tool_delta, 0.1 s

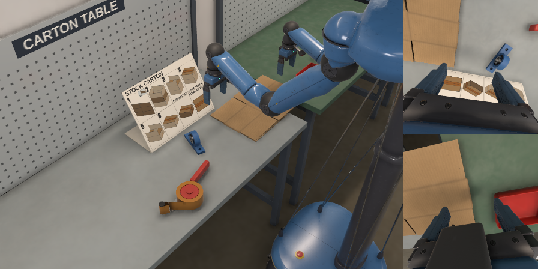R 402 1235 1818, 0 100 0, 67 0 74, 94. L 32 1139 1473, 0 100 0, -67 0 -74, 94. Base. Camera 1348, -2 68 73, 100 2 0

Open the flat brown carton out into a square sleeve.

R501501501500500500500 L499498500500500500500 B500500500
